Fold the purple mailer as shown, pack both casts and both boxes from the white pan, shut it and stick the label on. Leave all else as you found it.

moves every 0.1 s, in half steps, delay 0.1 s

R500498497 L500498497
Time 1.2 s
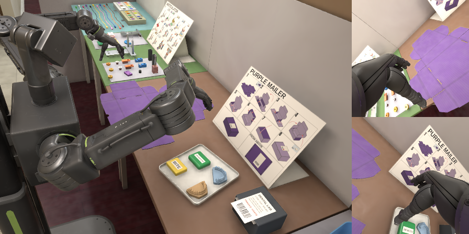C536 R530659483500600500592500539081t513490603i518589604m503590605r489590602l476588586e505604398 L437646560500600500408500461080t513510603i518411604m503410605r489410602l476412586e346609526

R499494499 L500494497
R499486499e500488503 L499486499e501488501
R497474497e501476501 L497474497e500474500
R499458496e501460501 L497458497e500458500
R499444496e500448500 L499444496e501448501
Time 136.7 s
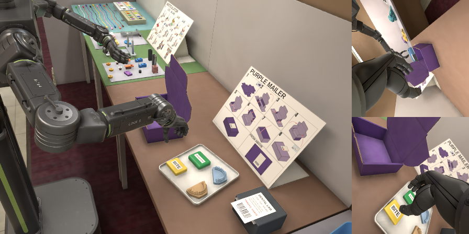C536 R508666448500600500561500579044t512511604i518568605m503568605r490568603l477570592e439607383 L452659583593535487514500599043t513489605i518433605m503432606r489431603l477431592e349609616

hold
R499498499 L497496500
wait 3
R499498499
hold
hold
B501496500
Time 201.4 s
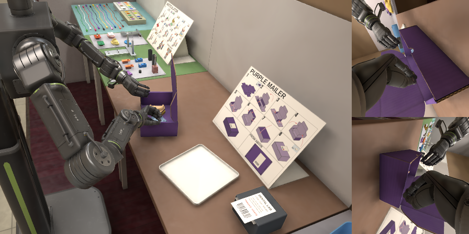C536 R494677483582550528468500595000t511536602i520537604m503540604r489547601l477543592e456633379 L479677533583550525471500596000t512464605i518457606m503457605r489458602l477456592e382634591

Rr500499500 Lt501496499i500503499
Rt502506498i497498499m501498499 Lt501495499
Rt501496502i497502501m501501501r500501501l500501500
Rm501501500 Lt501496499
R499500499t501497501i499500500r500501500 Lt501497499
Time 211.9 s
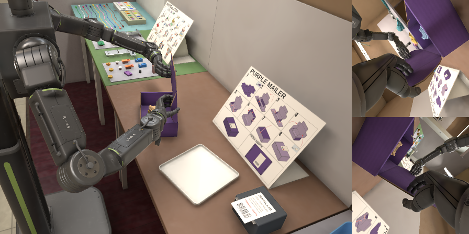C536 R511659485582511556443500582020t514527603i518558604m503561604r489559602l477561591e448640379 L506660554589511455545500589039t512488604i517437605m504435605r489435602l477436592e410625587

R489500503500504500500t499497502i500499501m500497501r500496500l500496500 L484498496500490500500i500505500m500505500l500505500e476496515
R487500501i500498501m500497501r500497500l500497500 L484498496500490500500i500505500m500505500l500504500e476496515
R486500500500506500500t499492502i500498501m500497501r500495500l500495500 L483500494500492500500t500492500i500502500m500501500r500501500l500503500e479496512
R484498501500506500500i500496500m500495500 L483500494500492500500t501483498i500505498m500502499r500502500
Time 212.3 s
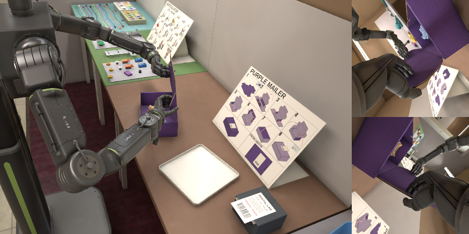C536 R509660485583511555445500583018t513526604i518555605m503557605r489555602l477557591e448641379 L504660553591512459541500591036t513491604i517443605m504440606r489434602l477441592e406624589

R484498501500508500500i500495500m500495500r500495500l500495500 L483500491500492500500t502476495i500508497m500503498r500503499
R483500503500508500500i500495500m500495500 L480500488500492500500t501481496m500505498r500503499
R482500507500510500500t500506499i500499500m500500499r500496500l500497500 L482498484500490500500t500486497i500508498m500510497r500503500l500503500
R482500507500516500500t501514497i500496498m500499499 L480498483499484499500t500492499i500509498m500511498r500502500l500505500
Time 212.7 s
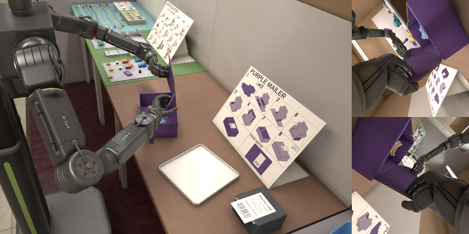C536 R507660485585511552448500585017t512521605i518550605m503551605r489550602l477551591e447640378 L502660552592512463537500593015t514473602i518448603m504442604r489437601l477442592e402624591

R482500510500520500500t501514496 L482498481500480500500r500502500l500505500
R482498510499522504500t502516495i500494498m500497499 L482498481501476504500t500493498i499508498m500508498r500502500l500505500
R482496510497524508500t502515494i500495498 L485496484503476509500t500492498m500506499r500502500l500505500
R483496511496524513500t502515495i499494498m500496499r500499500l500498500 L486494486503476511500t499492498i500506499
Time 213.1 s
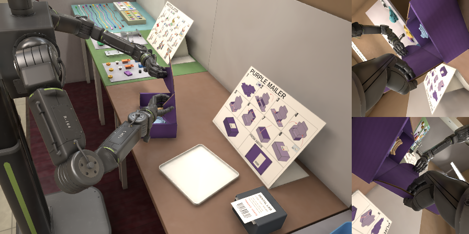C536 R505660486590512543457500590004t513531602i518546603m503550604r489548602l477550591e449639379 L500660550595513473528500596004t514470602i517456602m504451603r490439602l477448592e396625593

R486496511494524517500r501496499 L487494484503476514500t500491497i500505499m500501501r500502500l500504500
R486496517494528520500m500497500r501496498l500498500 L488494479503472520500t500490497i500505499m500501501l500503500
R484496521493534524500t501513495i500494498m500497499l500497500 L489494472504466524500t500489496m500501500r500502500l500503500
R484496527493538527500t502514494r500497499e538520556 L490494467503462525500t500488496i500505498m500502499r500502500
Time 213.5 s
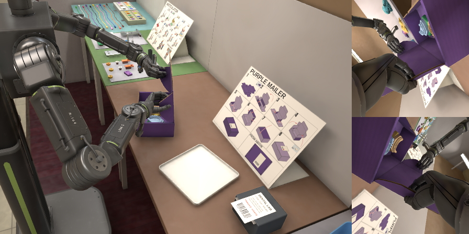C536 R503659488593521530470499595000t513533602i517544603m503547604r490547602l477548591e455638382 L498660548597521486514500599001t513470602i517458602m504454603r490441602l477453592e392622595

R486496528494538525500t501515494r500499500e533530563 L492494469501462524500t500487496i500506499m500502500l500502500
R488498522494528520500e522526551 L495496477498470518500i500506498m500502500r500502500l500502500
R491498514i500494498l500499500e512518533 Li499508497m500502500l500502500
Rt502515494m500498500e505508517 Lt500487496i499510496m500503500r500502500l500503500
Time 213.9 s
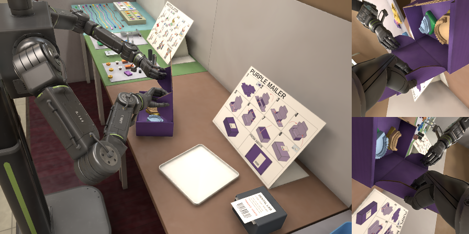C536 R502659491594533511488500599000t513533602i517544603m503546603r490546602l476546591e459641389 L497660545594533505495500600000t513468603i518457604m504456603r490444602l477455592e392619597

Rt502515494i500493497 L497498494
Rt502516494i499492497l501499500 Lt500486495i499511495r500502500
Lt500485494i498511495m500503499l500502500
Rl500499500 Lr500502500
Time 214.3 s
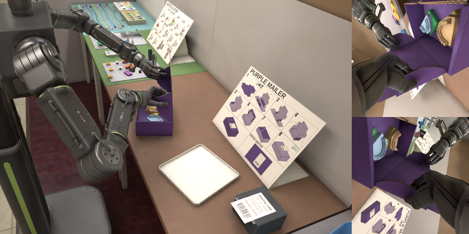C536 R502659491594534509490500599000t513533603i518544604m503545604r490546602l477545592e459642390 L497660545594534507493500600000t514469603i520459604m504457604r490446602l477458592e392618597

R504500504t502516493 L492500497500494500500t499484494
R513498507501502501500 L484500496500488500500r500502500
R518498510 L477500494500482500500
R522498512 L473500493501480501500
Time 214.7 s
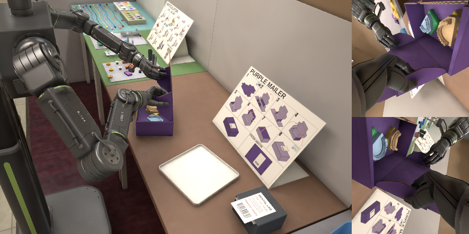C536 R502659492593534509490500600000t513533603i517544604m503545604r490546602l476545592e459642391 L496660545594534510489500599000t513470604i521460604m503458603r490448602l477459592e391620597

R524500513501502499500 L470500493501478501500
R522500514 L472500491500478500500t500482493r500502500
R522500514501502499500 L470500490500478500500
R521498516500502500500 L473500490501478499500
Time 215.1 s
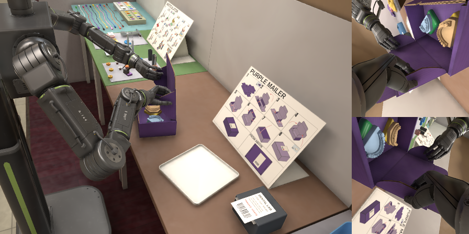C536 R506659493594534508491500600000t513533603i517544604m503545604r490546602l476545592e461642393 L492660544592534521478500597000t513470604i521460604m503459603r490449602l477459592e387623596

R520498517 L472500488501478499500
R518498516500502500500 L475500488500478500500t501482493i495510495r500502500
R513498513 L479498490500484500500
hold
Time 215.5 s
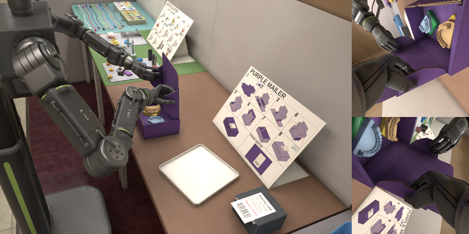C536 R509659496594534507492500600000t513533603i517544604m503545604r490546602l476545592e462643396 L488660543588534532466500594000t513470604i520460604m503459603r490451602l477459592e384627595

hold
Rr499500500l501499500 Lr500502500l501501499
hold
hold
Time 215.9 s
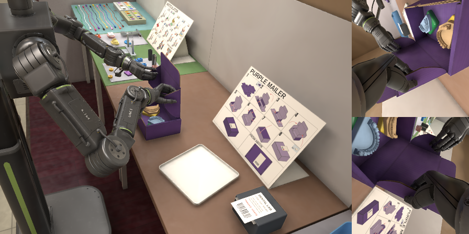C536 R510659496594534507493500600000t513533603i517544604m503546604r489546602l477545592e462643396 L487660543588534534464500593000t513470604i518459604m503458603r490453602l477459592e383627595

R486506494500494497500 L490506490501492496500
R472512488501490493500 L483512483503482494500m500502499r500502499
R461518483503488492500t503517492i500491496r501497499l500499500 L475518477503476492500
R455524480502488490500 L473522476504474490500
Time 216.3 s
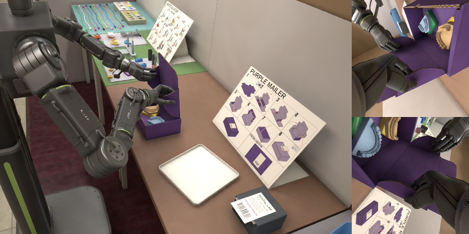C536 R507660495594531510489500599000t512534603i517544604m503545604r489546602l477544592e460643394 L485661542586532540458500591000t512470604i518459604m503458603r490455601l477459591e382631593

R455530480502490490500 L471526478506482489500
R456534481502490490500 L471528481506488489500
R458538483502492490500 L468532481506496489500
R459542484502492490500 L466536483504498490500
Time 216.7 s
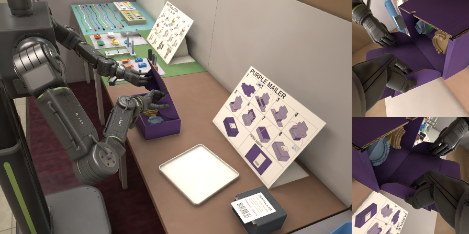C536 R501664493595526515484500599000t511534603i518544604m503545604r490544601l477544592e454645389 L480665539584526548450500587000t513470604i518459604m503459603r490455601l477460591e379639588

R462546484502492490500r500500501e463514483 L468540484506500492500
R465548487502492490500 L470544484506500492500
R470550487502492490500t507517492l498502500 L475548486506500492500
R476550490503492492500r500498499l496502501 L479548487506500492500t501484494i498512494
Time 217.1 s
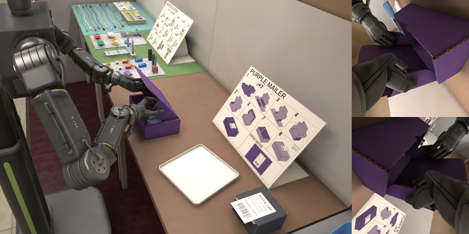C536 R496671490596520519480500598000t510533603i518544604m503545604r490545603l479542591e449647387 L476671537585521549450500586000t513470604i518459604m503459603r490455601l477460591e374643585

R482540493r500497499l494503501 L485536490504502493500
R489526497500496497500
Rt507518492l492504501 L494512494t501482493i496513493
Rl491505502
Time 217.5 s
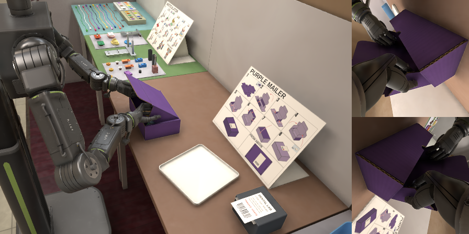C536 R494675490596516522478500597000t511533603i518544604m503545604r489544602l480542591e445649386 L474675537585517549450500587000t513471604i520460604m503460603r490455601l478460591e371646583

hold
Rt508518491i499490495l490505502
Lt502482493i498512494
Rm501499500l489506502 Lt501489497i499507497
Lt500498500i500501500
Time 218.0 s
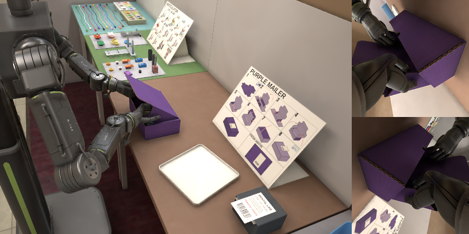C536 R494675490596516522478500597000t512533603i517544604m503545604r489544602l479542591e444649386 L474675537585517549450500587000t512471604i518459604m503460603r490455601l478460591e371646583

Rt508518491l488506502 Lt500501500i500499500m500499500r500499500l500499500
Lt500501500i500498500m500498500r500498500l500498500
Rl487506502 Lt500501499i500497499m500497500r500497500l500497500
Lt501501499i500497500m500496500r500496500l500497500
